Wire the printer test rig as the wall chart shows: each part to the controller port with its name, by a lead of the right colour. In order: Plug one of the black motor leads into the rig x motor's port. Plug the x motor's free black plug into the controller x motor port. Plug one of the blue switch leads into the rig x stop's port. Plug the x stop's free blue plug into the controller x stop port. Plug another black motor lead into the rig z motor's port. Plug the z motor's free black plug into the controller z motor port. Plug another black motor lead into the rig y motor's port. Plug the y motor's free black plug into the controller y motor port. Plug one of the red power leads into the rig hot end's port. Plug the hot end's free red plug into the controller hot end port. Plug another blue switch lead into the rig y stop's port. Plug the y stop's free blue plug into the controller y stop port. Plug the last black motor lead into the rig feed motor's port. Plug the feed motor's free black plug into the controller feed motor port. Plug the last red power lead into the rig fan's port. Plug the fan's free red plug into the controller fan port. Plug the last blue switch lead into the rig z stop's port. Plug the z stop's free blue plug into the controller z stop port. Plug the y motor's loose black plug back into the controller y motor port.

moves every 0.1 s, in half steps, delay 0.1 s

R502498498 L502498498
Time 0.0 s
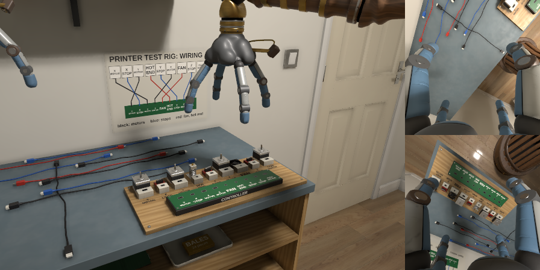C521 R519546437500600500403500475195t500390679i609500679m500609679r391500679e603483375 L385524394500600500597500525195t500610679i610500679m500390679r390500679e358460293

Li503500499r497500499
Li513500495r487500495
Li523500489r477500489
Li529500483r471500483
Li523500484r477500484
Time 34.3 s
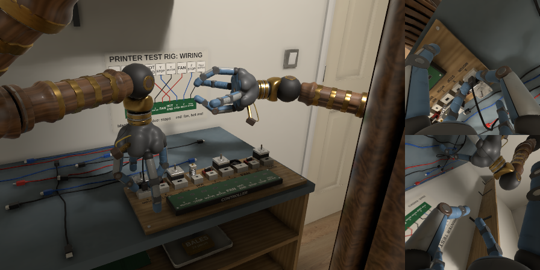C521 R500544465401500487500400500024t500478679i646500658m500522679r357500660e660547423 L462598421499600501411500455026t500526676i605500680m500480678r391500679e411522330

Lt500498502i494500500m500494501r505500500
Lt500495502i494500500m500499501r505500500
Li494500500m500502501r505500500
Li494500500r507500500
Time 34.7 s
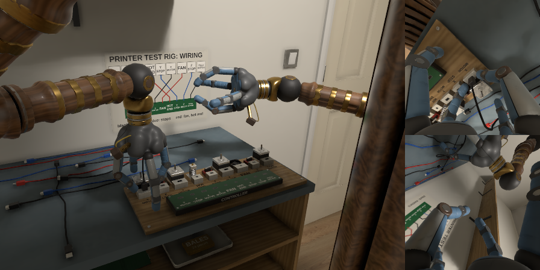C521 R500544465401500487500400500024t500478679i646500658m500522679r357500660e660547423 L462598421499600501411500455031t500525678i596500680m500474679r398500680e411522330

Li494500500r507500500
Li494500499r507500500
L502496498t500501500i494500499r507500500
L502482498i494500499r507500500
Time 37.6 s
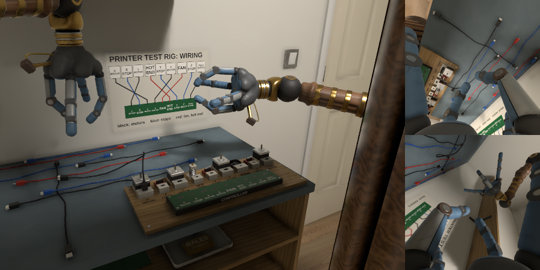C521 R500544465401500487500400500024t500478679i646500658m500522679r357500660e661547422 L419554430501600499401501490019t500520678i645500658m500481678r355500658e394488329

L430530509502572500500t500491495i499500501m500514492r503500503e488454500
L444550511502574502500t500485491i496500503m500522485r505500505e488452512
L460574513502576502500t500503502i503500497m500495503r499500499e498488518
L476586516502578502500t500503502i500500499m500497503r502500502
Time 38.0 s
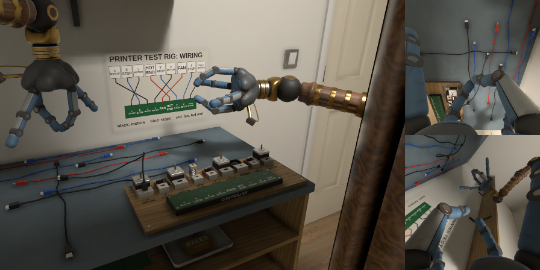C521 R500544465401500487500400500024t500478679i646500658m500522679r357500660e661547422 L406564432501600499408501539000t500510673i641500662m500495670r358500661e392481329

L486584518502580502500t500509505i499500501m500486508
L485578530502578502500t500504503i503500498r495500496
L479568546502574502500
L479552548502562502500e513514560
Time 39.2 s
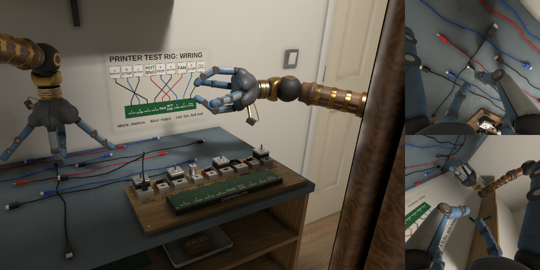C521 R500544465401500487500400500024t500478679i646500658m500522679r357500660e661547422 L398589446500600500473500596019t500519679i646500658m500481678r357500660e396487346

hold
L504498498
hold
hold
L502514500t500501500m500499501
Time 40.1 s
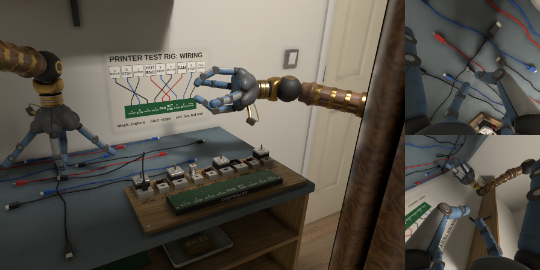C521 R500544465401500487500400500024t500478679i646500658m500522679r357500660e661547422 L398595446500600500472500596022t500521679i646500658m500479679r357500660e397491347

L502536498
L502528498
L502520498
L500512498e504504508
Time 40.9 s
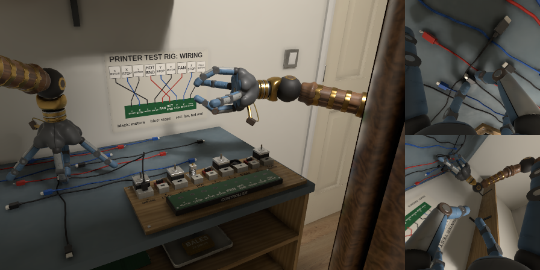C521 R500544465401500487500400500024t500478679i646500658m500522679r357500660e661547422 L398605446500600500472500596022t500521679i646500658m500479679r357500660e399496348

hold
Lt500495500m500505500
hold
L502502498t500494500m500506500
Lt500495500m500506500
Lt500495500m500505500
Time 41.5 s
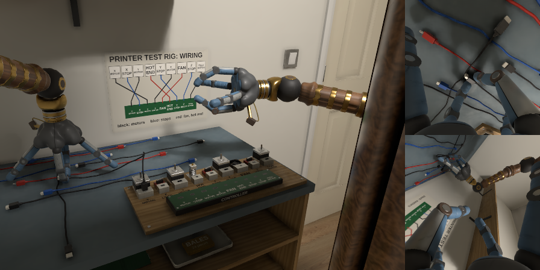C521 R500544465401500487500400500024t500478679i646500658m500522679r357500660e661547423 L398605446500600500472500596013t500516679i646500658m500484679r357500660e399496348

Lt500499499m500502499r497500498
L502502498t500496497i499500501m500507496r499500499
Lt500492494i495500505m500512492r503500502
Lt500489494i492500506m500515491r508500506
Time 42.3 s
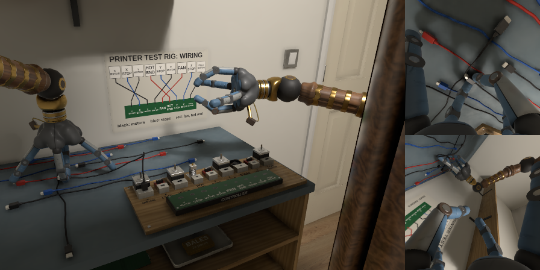C521 R500544465401500487500400500024t500478679i646500658m500522679r357500660e661547422 L398605446500600500472500596007t500513678i635500667m500487678r365500666e399496348

Lr508500505
L502502498r508500505
Li499500500r508500505
Lr509500505
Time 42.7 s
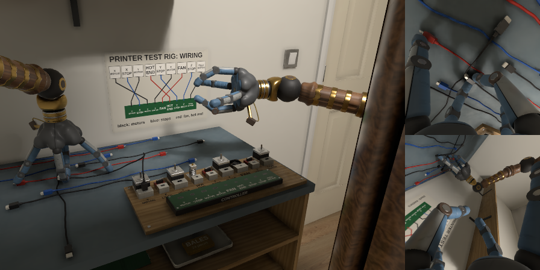C521 R500544465401500487500400500024t500478679i646500658m500522679r357500660e661547423 L398605446500600500471500596006t500513678i630500670m500487678r375500672e399496348

hold
Li495500503
Li493500504r503500501
hold
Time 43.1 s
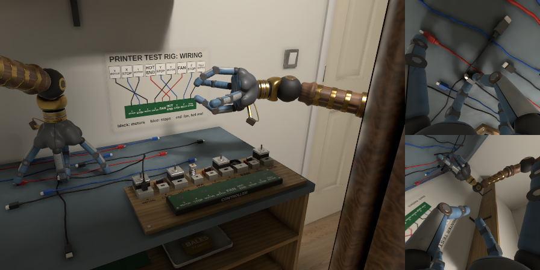C521 R500544465401500487500400500024t500478679i646500658m500522679r357500660e661547422 L398605446500600500471500596006t500513678i628499671m500487678r381500676e399496348

hold
Li495501502r502500501
L502498498t500487492m500519488r501500500
L502488498t500483490i497500501m500525484
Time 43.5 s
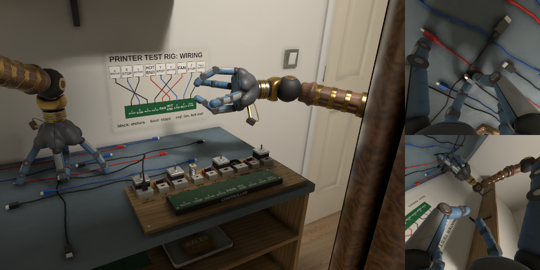C521 R500544465401500487500400500024t500478679i646500658m500522679r357500660e661547423 L398605446500600500472500596006t500513678i622500674m500487678r383500676e399496348

L502470498500496500500t500483489i496500502m500525483r501500500
L502446496500488500500
L506434490500472500500
L512438480500450498500e488478476
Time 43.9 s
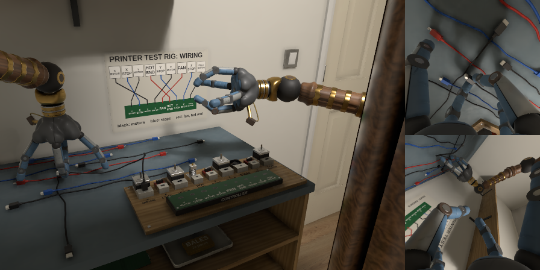C521 R500544465401500487500400500024t500478679i646500658m500522679r357500660e661547422 L398599445500600500467500595006t500513678i617500677m501487678r384500677e398494346

L515446470500434498500
L517448466500424500500
L521452464498420500500
L521452466498418498500e497500468
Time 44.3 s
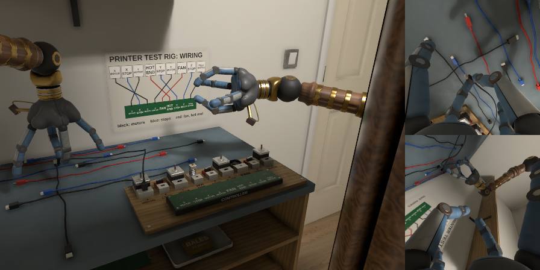C521 R500544465401500487500400500024t500478679i646500658m500522679r357500660e661547422 L401585439500600501422499563006t500513678i616500677m501487678r384500677e395491335

L523450470500418498500e498502474
L524450476500420500500e500504480
L528452485498420500500e502508492
L532458497498420498500e504512506
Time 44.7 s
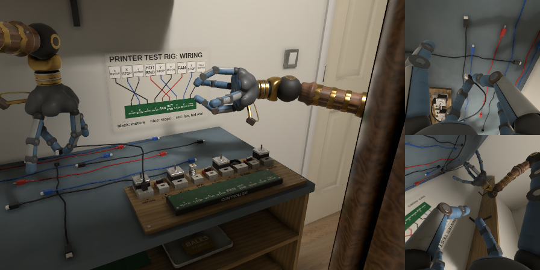C521 R500544465401500487500400500024t500478679i646500658m500522679r357500660e661547422 L406574433499600501400499505006t500513678i616500677m501487678r384500677e395491329

L534462507498418498500e506514516
L536464513500418498500e508518522
L538464515500420500500e508516526
L542462517498420500500e507514532
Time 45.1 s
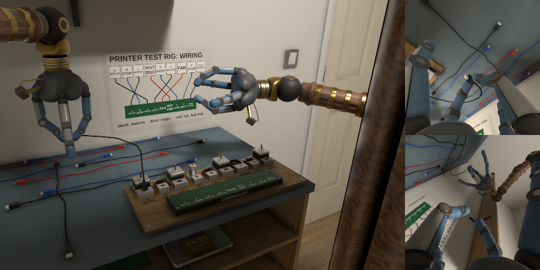C521 R500544465401500487500400500024t500478679i646500658m500522679r357500660e661547422 L413566434500600501417500445006t500513678i616500677m501487678r384500677e396495331

L544458517500420500500e509516536
L544458517500420500500e509516536
L546458519500420498500e511516540
L544458519500418498500e513516542
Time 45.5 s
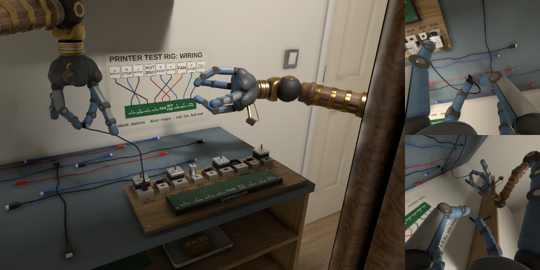C521 R500544465401500487500400500024t500478679i646500658m500522679r357500660e661547422 L422557439499600501465500406006t500513678i616500677m501487678r384500677e398498338

R494500494 L544458517500420500500e513514542
R472504481 L542460515500422500500e513512544
R447506467 L536466513500428500500e509506538
R421510455 L526476508500446500500e499484528
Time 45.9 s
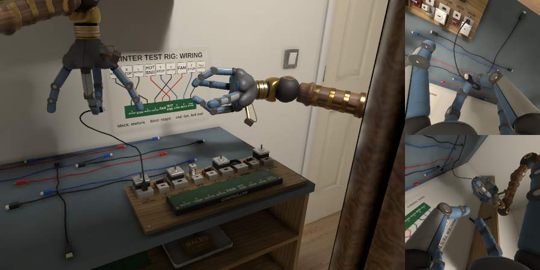C521 R495544462401500486500400500024t500478679i646500658m500522679r357500660e657548425 L431548443499600500526500403006t500513678i616500677m501487678r384500677e401501346

R405512448 L514486504500468498500e492470514
R399510446 L504494500500486498500
R399506452 L500498498
R401502468e404534496
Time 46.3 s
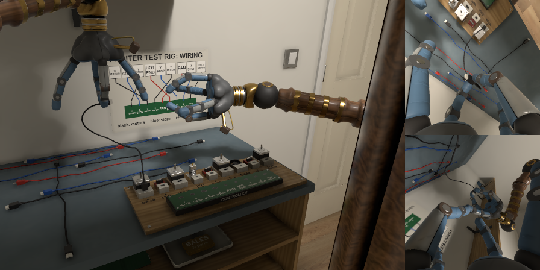C521 R474547452401500486500400500024t500478679i646500658m500522679r357500660e641551431 L434546444499600500546500411006t500513678i616500677m501487678r384500677e400497348

R406500478e391548462
R422500485e410530476
R434500489e434506507
R434500493e438496525
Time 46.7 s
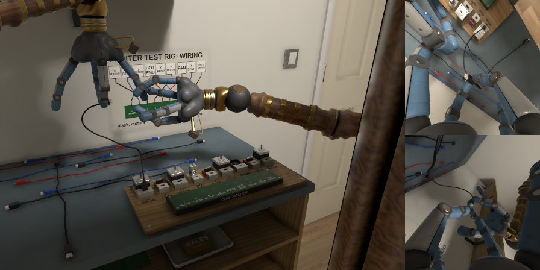C521 R454547447401500486500400500024t500478679i646500658m500522679r357500660e622558427 L433546444500600500546500411006t500513678i616500677m501487678r384500677e400497348

R432498491e435494527
R444496493e444498511
R464498495e460500503
R484498496
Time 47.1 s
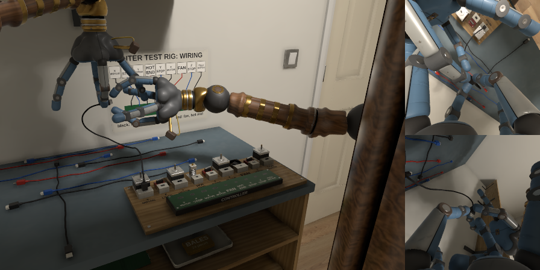C521 R441548446401500486500400500024t500478679i646500658m500522679r357500660e612557430 L434546444500600500546500411006t500513678i616500677m501487678r384500677e400497348

R496496500
hold
hold
hold
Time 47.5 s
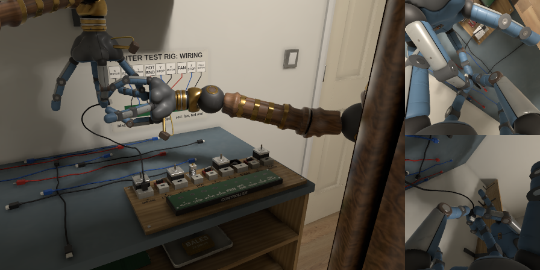C521 R438547445401500487500400500024t500478679i646500658m500522679r357500660e610557431 L434546444500600500546500411006t500513678i616500677m501487678r384500677e400497348

hold
Rt500505500m500496500r497500498
hold
Rt500505500m500495500
Rt500505500m500495500
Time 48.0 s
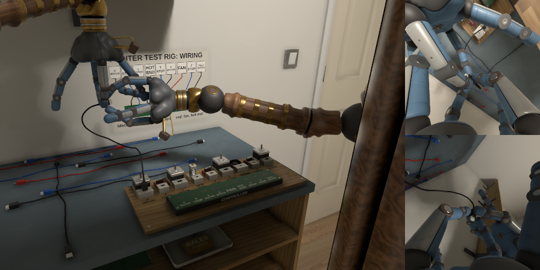C521 R438548445401500487500400500018t500482679i646500658m500520679r355500659e610557431 L433546444500600500546500411006t500513678i616500677m501487678r384500677e400497348

Rt500505500m500495500
Rt500500499m500495500
Rt500508495i498500502m500487493r503500502
Rt500517488i494500505m500475482r507500506
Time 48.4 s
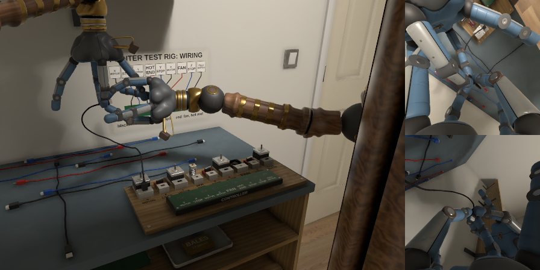C521 R438548445401500487500400500012t500484679i646500658m500516680r354500658e610557431 L433546444500600500546500411006t500513678i616500677m501487678r384500677e400497348

Rt500525484i492500506m500466474r508500506
Ri492500506m500468475r508500506
Ri492500506m500468476r508500506
Ri492500505r508500505
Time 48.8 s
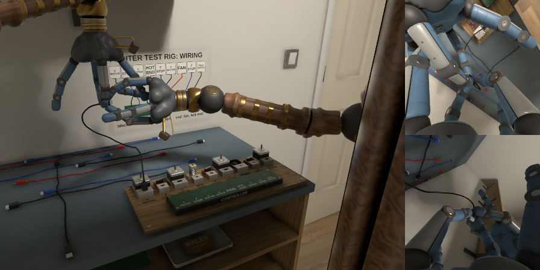C521 R438548445401500487500400500008t500486678i638500663m500514678r362500664e609557431 L434546444500600500546500411006t500513678i616500677m501487678r384500677e400497348

Ri492500505r508500505
Ri492500505r508500505 Lm498525484
Ri492500504r508500504
Ri493500504r507500504 L502498498502500494500t500491495m499513492e496496492
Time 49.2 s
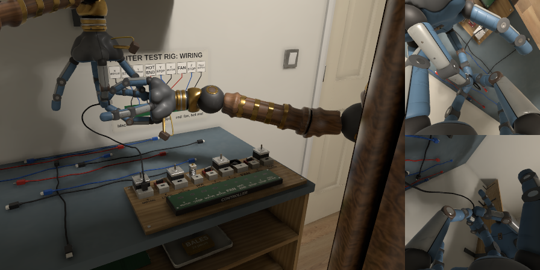C521 R438548445401500487500400500008t500486678i629500669m500514678r372500670e609557431 L434546444500600500546500411006t500513678i616500677m501487678r384500677e400497348

Ri493500504r507500504 L500498498508500484500t500499500m501500500e491490472
L496500494515500468500t500501500m500499500e495512444
Ri495500503r505500503 L492502492523500450500t500502500m500499500
Ri495500503r505500502 L490504492531500437500t500502499m500499499
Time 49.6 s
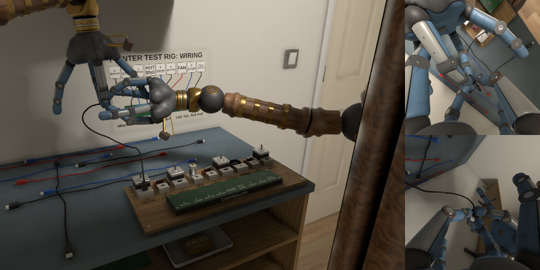C521 R438548446401500487500400500008t500486678i620500675m500514678r380500675e609557430 L433546444517598508545499411009t500514679i616500677m501485679r384500677e400502336

L490504494535500431500t500503499m500498499e547604421
L492506494535500429500m500497499
L494508496535500429500t500502500
L498510498535500429500t500502501i515500492m499497501r486500493
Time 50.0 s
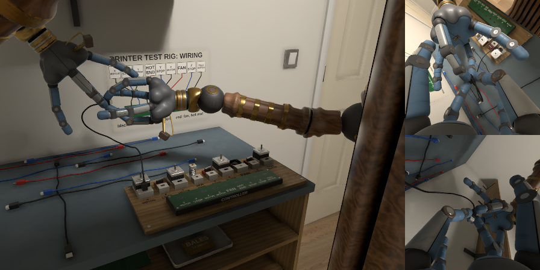C521 R438548445401500487500400500008t500486678i616500677m500514678r385500677e610557430 L432546443563572530544499410014t500517678i616500677m501483678r384500676e412524322

L498512498535500429500i517500491r479500489e570582505
L500514496535500431500t500502501i517500490r483500490e564568519
L500512498533500435500i515500489r485500489
L504510498527500444500i512500491r490500492
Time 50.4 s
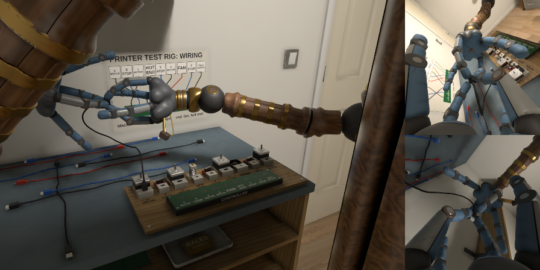C521 R438548446401500487500400500008t500486678i616500677m500514678r385500677e610557430 L432547443587527542544499410018t500519679i632500669m500481678r366500667e423537323

L504508498519500460500i510500492r491500492
L506504500512502476500i506500495r495500496
L504500500
L504498498500500498500
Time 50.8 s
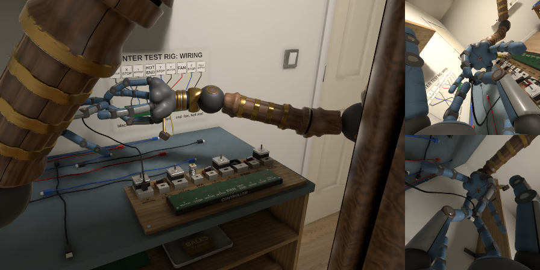C521 R438548446401500487500400500008t500486678i616500677m500514678r385500677e610557430 L432548443590492543543500410019t500520679i644500659m500481679r356500659e432544329

hold
L504498498
hold
hold
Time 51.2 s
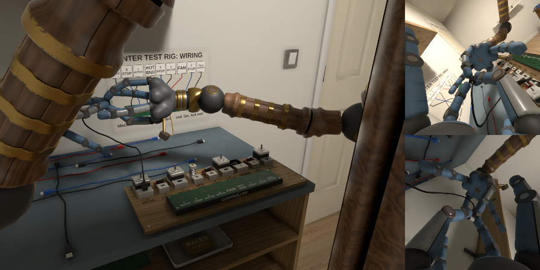C521 R438548445401500487500400500008t500486678i616500677m500514678r385500677e610557430 L432548443590491543543499410019t500520679i645500659m500481679r354500658e432545330

L506498500
Lr500500499
hold
Lr499500499
hold
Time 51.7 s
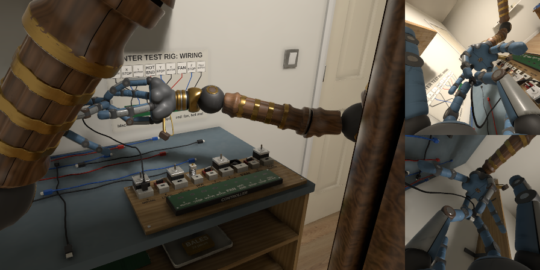C521 R438548445401500487500400500008t500486678i616500677m500514678r385500677e610557430 L433548443590491543543499410019t500520679i645500659m500481679r355500658e432545330

Lt500497500m500502500
Lt500495500m500504500
Lt500495500
Lt500495500m500505500
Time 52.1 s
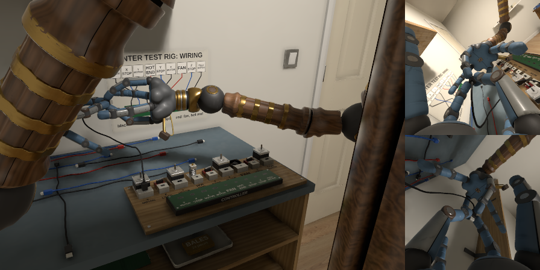C521 R438548445401500487500400500008t500486678i616500677m500514678r385500677e610557430 L433548443590491543543499410013t500516679i645500659m500483679r354500657e432545330

Lt500495500m500505500
Lt500499500m500501500
Lt500488492i499500501m500518488r504500503
Lt500476482i496500504m500535473r507500506
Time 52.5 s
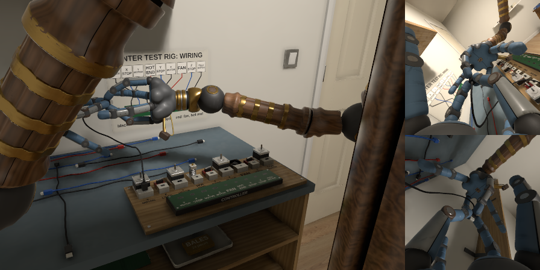C521 R438548445401500487500400500008t500486678i616500677m500514678r385500677e610557430 L433548443590491543543499410008t500513679i645500659m500486679r355500658e432545330

Lt500468474i492500507m500544461r508500506
L502498498t500469476i491500507m500542463r508500506
Li492500506m500543463r508500506
Li492500506r508500505
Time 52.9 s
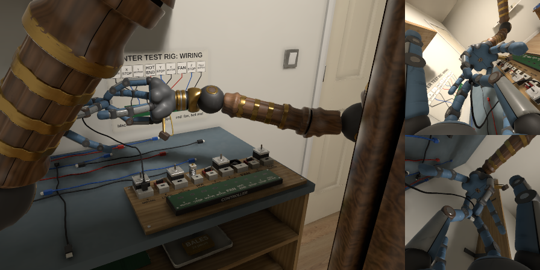C521 R438548445401500487500400500008t500486678i616500677m500514678r385500677e609557430 L433548443590491543543499410005t500511677i635500666m500487678r364500666e432545330

Li492500505r508500505
Rt500518489m500475483 Li493500505r508500505
Rt500506497m500491495 Li496500502r508500505
Rt500499500m500501500 Li496500502r508500505
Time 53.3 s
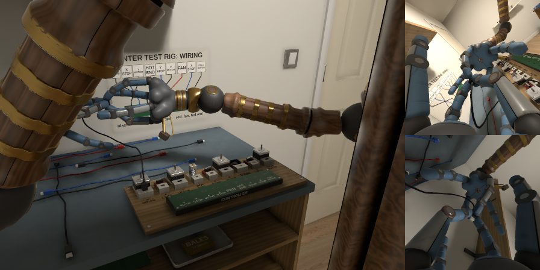C521 R438548445401500487500400500009t500485678i616500677m500514678r385500677e609557430 L433548443590491543543499410005t500511677i629500671m500487678r374500672e432545330

Rm500501500 Li500500499r509500504
Rt500499499m500501499 Lt500470477r508500504
Rt500498499m500501499
Rt500495500i509500496m500504500r491500496
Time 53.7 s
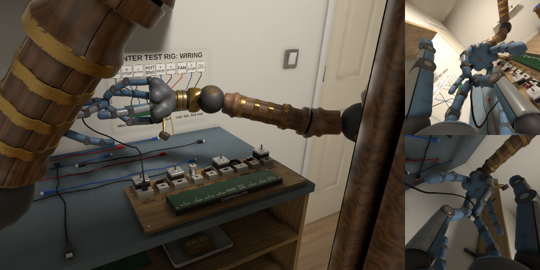C521 R438548445401500487500400500014t500483678i616500677m500517678r385500677e609557430 L433548443590491543543499410005t500511677i622500675m500487678r383500677e432545330

Rt500495500i517500491m500505500r480500490
Rt500497501i519500489m500504501r482500490
Ri515500490r484500489
R504498498i512500491r487500490
